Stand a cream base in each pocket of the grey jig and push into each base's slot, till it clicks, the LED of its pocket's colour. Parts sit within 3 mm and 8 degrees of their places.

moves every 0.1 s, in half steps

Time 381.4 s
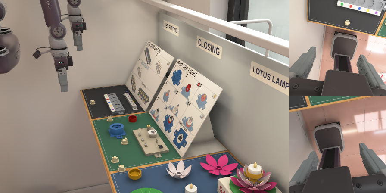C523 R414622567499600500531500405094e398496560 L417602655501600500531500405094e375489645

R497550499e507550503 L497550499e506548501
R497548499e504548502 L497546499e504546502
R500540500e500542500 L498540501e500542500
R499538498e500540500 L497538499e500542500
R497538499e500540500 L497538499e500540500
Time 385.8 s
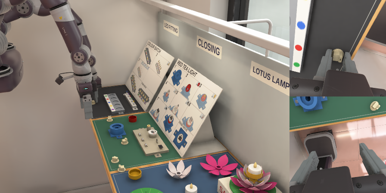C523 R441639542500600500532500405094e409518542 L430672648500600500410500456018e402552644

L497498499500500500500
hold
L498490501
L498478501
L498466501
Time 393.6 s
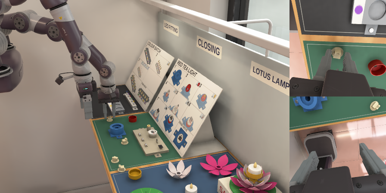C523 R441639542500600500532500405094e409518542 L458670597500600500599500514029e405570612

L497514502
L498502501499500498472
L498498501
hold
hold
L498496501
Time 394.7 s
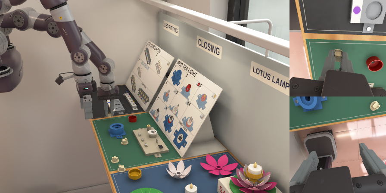C523 R441639542500600500532500405094e409518542 L458664597501600500599499514016e405564612

L498430526499516503500
L497442563501536502500
L497458599500558500500
L498478618498570501500
L499492626499578503500
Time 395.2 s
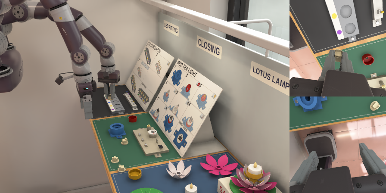C523 R441639542500600500532500405094e409518542 L458651617501600499596499472016e404550624

L499498626501580502500
L497502626500582500500
L497510623500580500500
L497524616502576499500
L498550589502564499500
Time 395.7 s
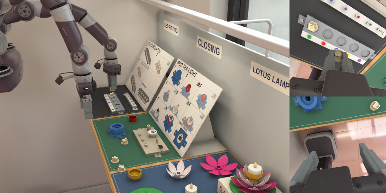C523 R441639542500600500532500405094e409518542 L458654650500600499551499414016e405553644

L498570554502548499500
L498564526502528499500
L498544508502510499500
L498520501
hold
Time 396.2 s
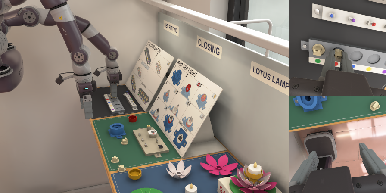C523 R441639542500600500532500405094e409518542 L458667658500600500529500404016e406565648

hold
hold
L497504499
L497508499500502500500
L497506499
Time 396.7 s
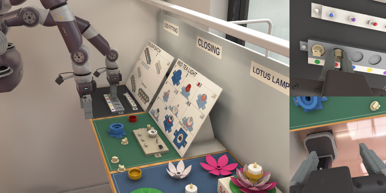C523 R441639542500600500532500405094e409518542 L458669658500600500529500404016e406566648

L498504501
L498506501
L497506499
hold
hold
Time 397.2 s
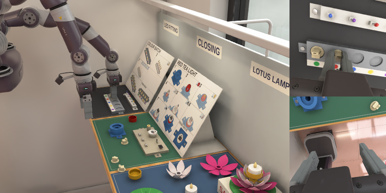C523 R441638542500600500532500405094e409518542 L458670658500600500528500404016e406568648

R493498507 L497500499498500501514
R486498515 L497498499
R482498517 L498484501
R484498516 L498464501
R490498510 L496444501
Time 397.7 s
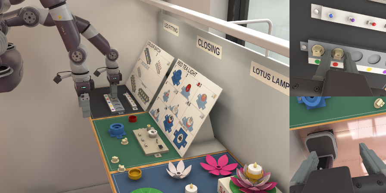C523 R438638545500600500531500405094e408517544 L458667658500600500528500404030e406565648

L497432499
L498440501
L498458501500500500500
L500478500
L499492498
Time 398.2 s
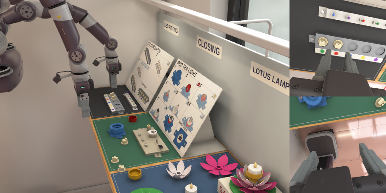C523 R438638545500600500532500405094e408517545 L458654658500600500528500404030e404554648

L497498499
hold
B500499499
B503494493
B508483480
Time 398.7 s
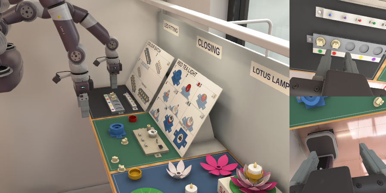C523 R438638543500600499530499405094e408517543 L460654655500600499527499404030e406554646

B512471466
B516460454
B519452445
B521446438
R494498499 B522443435
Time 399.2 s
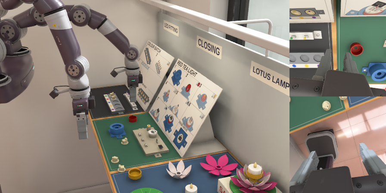C523 R444639500500600500510500401094e415517510 L488654605500600500507500400030e430554612

B522442434
B521446438
B518453446
B516460454
B512472467
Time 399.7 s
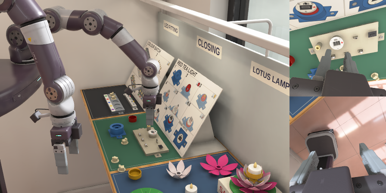C523 R441639455500600500490500401094e414517469 L505654549500600500486500401030e452553565

B507484481
hold
hold
hold
hold
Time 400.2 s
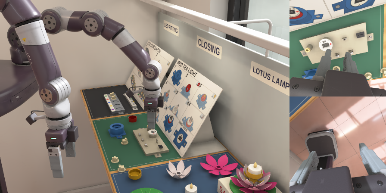C523 R440638452500600500488500401094e413517463 L506654545500600500484500401030e454553558

hold
hold
hold
hold
hold
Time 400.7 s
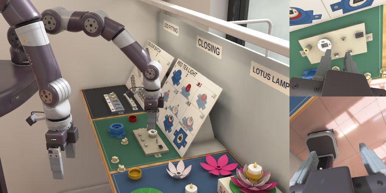C523 R440638451500600500488500401094e413517463 L506654544500600500484500401030e454554558

hold
L493488500
L481480501500498500516
L452484504500492500500
L422494507500482500500
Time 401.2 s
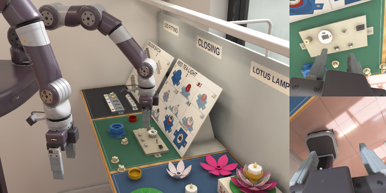C523 R440639451500600500488500401094e413517463 L499652544500600500489500401046e452547558

L404506508500462500500
L397520510500446500500
L418542508501438502500
L450560505501438502500
L475556503501448502500
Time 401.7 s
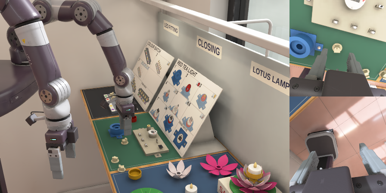C523 R440638451500600500488500401094e413517463 L479662546500600500540500408046e447543556

L493536500500464500500
L497516502499480498500
L497504502
hold
hold
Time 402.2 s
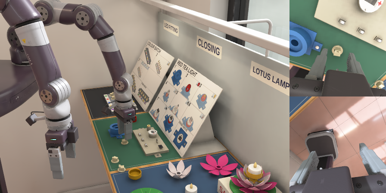C523 R440638451500600500488500401094e413517463 L479666546501600500551500414046e448547555

L496510501498502501482
L493522500
L494526499500500500500
L497524499
L497514499
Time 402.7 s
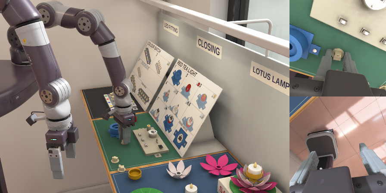C523 R440638451500600500488500401094e413517463 L478672545500600500551500414028e449552555

L498504501500500500472
L498498501
L498498501
hold
L498496501
L498484501
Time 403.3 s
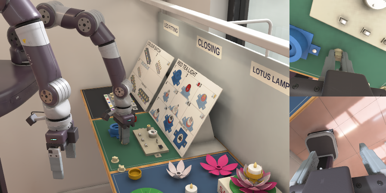C523 R440638451500600500488500401094e413517463 L478672545500600500551500414016e449552555

L498472501
L498462501
L499454503
L498444508
L496436519
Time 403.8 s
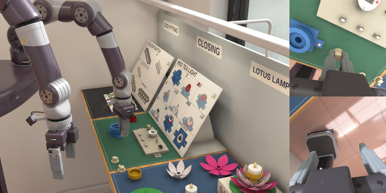C523 R440639451500600500488500401094e413517463 L478661546500600500551500414016e447542556

L491442550500502500500
L486454582500504500500
L482474605501506502500
L480492613501508502500
L480500616501508502500
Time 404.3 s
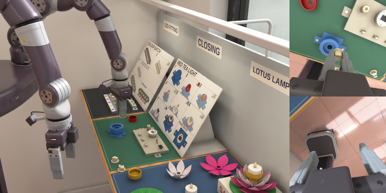C523 R440638451500600500488500401094e413517463 L474651568500600499547499412016e444532571

L480500613501508502500
L479500614503508501500
L479500614503508501500
L480500613502508499500
L482500615502510499500
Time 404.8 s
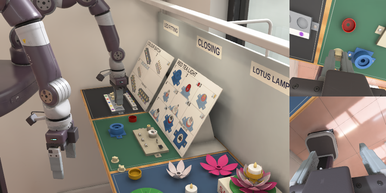C523 R440638451500600500488500401094e413517463 L469651599500600499540499408016e441531593

L482500615503508501500
L482500615501508502500
L479500614501508502500
L479502614503508501500
L480516608503508501500
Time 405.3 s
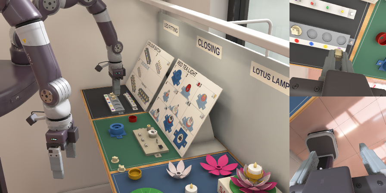C523 R440638452500600500488500401094e413517463 L464651630500600499532499405016e435534612

L481534600503506501500
L487554572502504499500
L491566540502504499500
L494556516
L498538504
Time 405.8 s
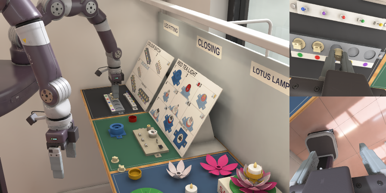C523 R440638452500600500488500401094e413517463 L461665646499600499529499404016e435548624

L497518499
hold
hold
hold
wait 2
L498498497
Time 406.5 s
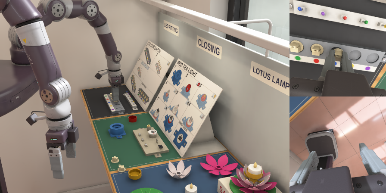C523 R440638452500600500488500401094e413517463 L461668646500600500529500404016e435550624

L499498496
hold
hold
hold
L495500503
L495504506
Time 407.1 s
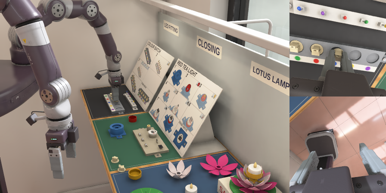C523 R440638452500600500488500401094e413517463 L461668647500600500529500404016e435550625

L496504505
L497504502
L497504499
L499504498
L499506498
